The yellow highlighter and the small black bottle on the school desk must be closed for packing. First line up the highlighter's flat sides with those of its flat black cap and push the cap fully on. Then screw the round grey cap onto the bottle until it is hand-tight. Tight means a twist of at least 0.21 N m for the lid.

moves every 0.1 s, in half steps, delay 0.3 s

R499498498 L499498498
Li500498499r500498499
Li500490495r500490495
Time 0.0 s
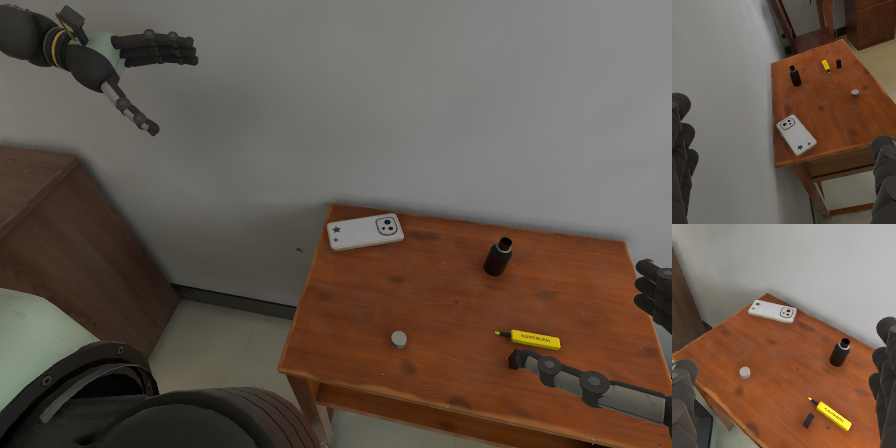C550 R557586289464541584589487544126t500425645i523574647m500574647r477574647e526577180 L427575388593534483470538412126t500576645i523426647m500426647r477426647e315579346

R498498499 Li500486493r500486493
Li500480489r500480489
Li500485491r500485491
Li500487491r500487491
Li500491493r500491493
hold
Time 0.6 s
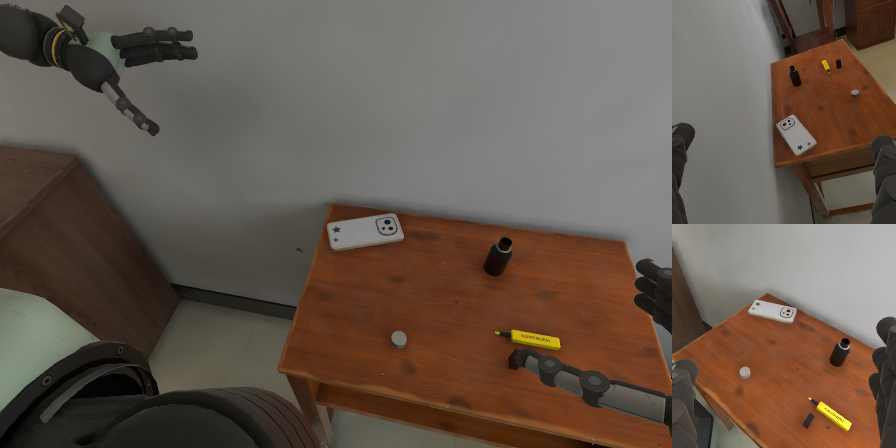C550 R558586289464541584589487544126t500425645i523574647m500574647r477574647e526577180 L427575388593534483470538412126t500576645i523409638m500426647r477409638e315579346

Li500497497r500497497
Ri500503499r500503499
Ri500511495r500511495 Li500499499r500499499
Ri500517491r500517491 Li500497497r500497497
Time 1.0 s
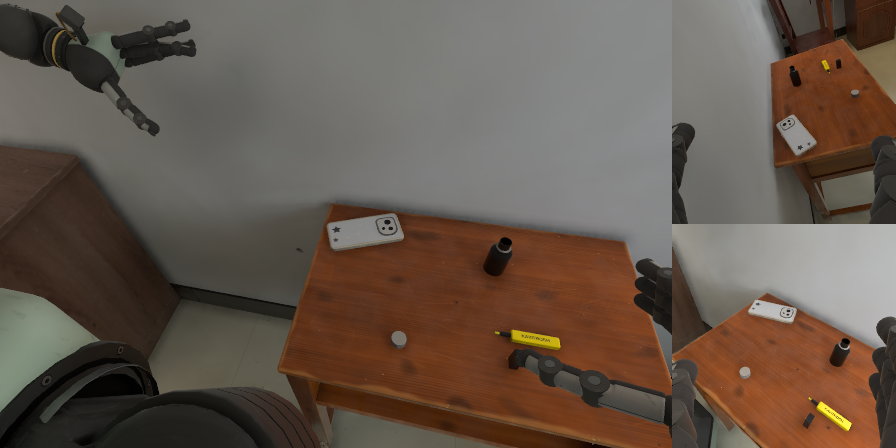C550 R557586289464541584589487544126t500425645i523574647m500574647r477574647e526577180 L427575388593534483470538412126t500576645i523398630m500426647r477398630e315579346

Ri500521487r500521487
Ri500517489r500517489
Ri500512492r500512492
Ri500508494r500508494
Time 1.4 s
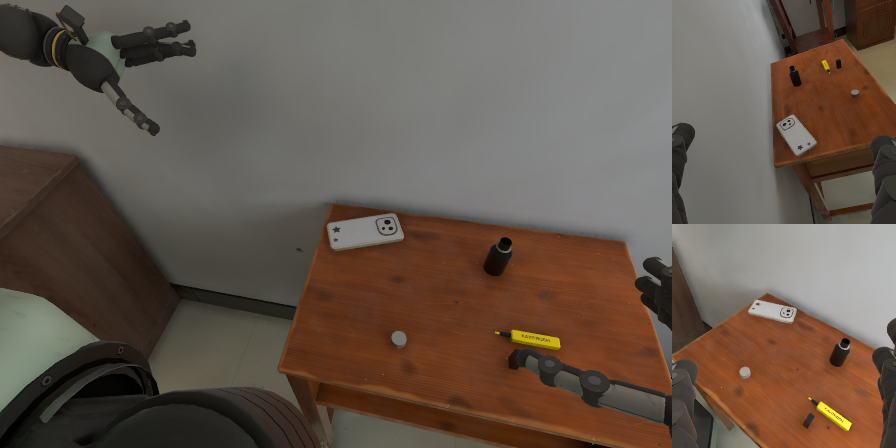C550 R557586289464541584589487544126t500425645i523586641m500574647r477586641e526577180 L427575388593534483470538412126t500576645i523400631m500426647r477400631e315579346

hold
hold
R498512499498502499500t500504500m500496500
R501534502494508500500t500507500m500493500
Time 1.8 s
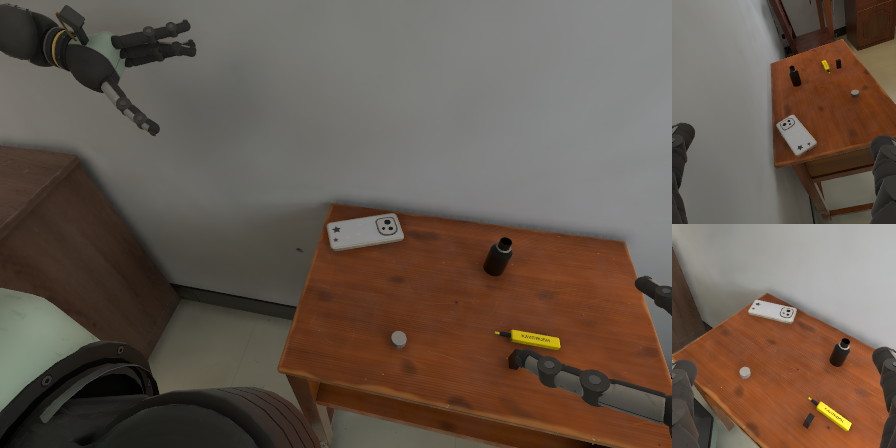C550 R557586289464541584589487544126t500424645i523602630m500574647r477602630e526577180 L427575388593534483470538412126t500576645i523400631m500426647r477400631e315579346

R504558507489514501500t500510500m500490500
R505580512483522501500t500511500m500490500
R506596514477530501500t500509500m500490500
R507600517475536501500t500508499m500490499e482530499
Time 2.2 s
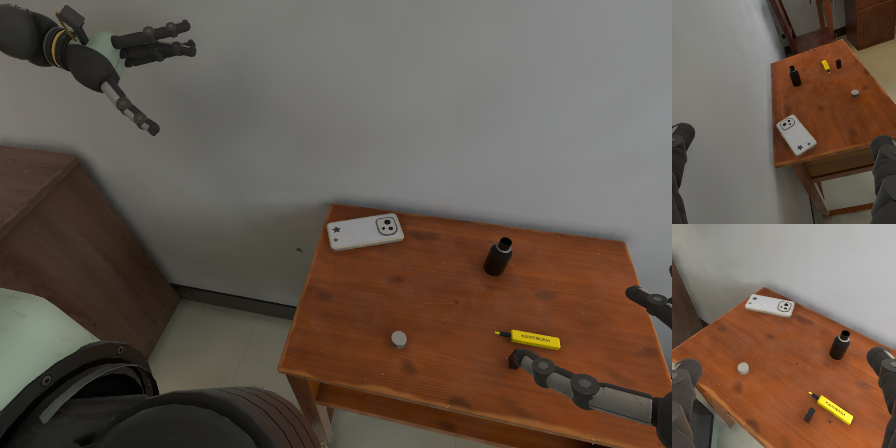C550 R558594290468544584591489540118t500431645i523603629m500566647r477603629e525578180 L427575387593534483470538412126t500576645i523400631m500426647r477400631e315579346

R507604517475542501500t500506499m500489499e481534501
R508606515475544501500t500506500m500489500e485530502
R507606517475544499500t500507500m500489500e496508499
R509604519480542498500t500508500m500489500e515478500
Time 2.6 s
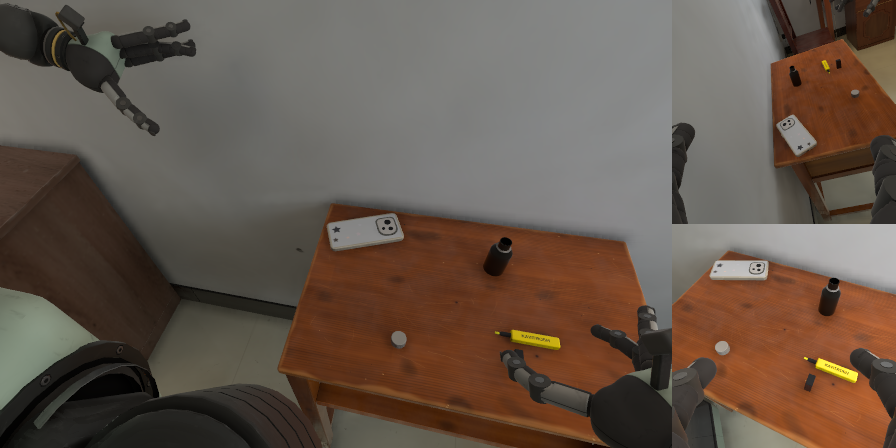C550 R561616294489558580599497516095t500441645i523603629m500554646r477603629e521584179 L427575388593534483470538412126t500576645i523400631m500426647r477400631e315578346

R506600521484538497500t500509500m500488500e532458505
R506590521486532498500t500509500m500488500e549458519
R507574519490522497500t500509500m500488500e548476527
R506554516496512499500t500509500m500489500e532500524 L498500499
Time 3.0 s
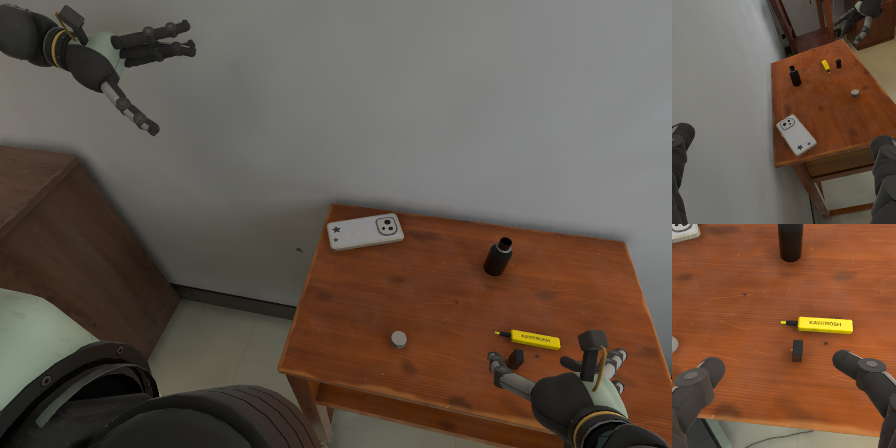C550 R563640299512570570599498485074t500448645i523603629m500541646r477603629e523581180 L427575388593534483470538412126t500576645i523400631m500426647r477400631e315579346

R502530509t500509500m500495500
R499510502t500509500m500496500
Rt500510500
Rt500511500
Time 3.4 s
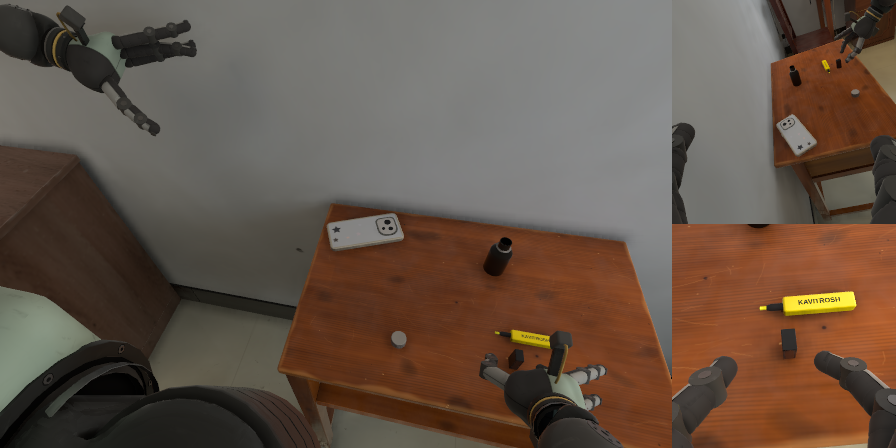C550 R565652302520573565597497474053t500458645i523603629m500528647r477603629e531580184 L427575388593534483470538412126t500576645i523400631m500426647r477400631e315579346

Rt500503499m500494499
Rt500511497i500497502m500483495r500497502
Rt500503499i500499500m500501500r500499500
R499496498t500504500m500500501
